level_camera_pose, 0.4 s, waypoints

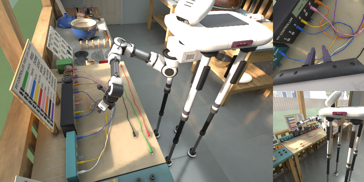R -168 775 687, -44 88 21, 45 1 90, 23. Base. Camera 882, 4 67 74, 100 -5 0
R458694422456588521545501590023 B500500500

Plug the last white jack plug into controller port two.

R460694459466587535573501569023
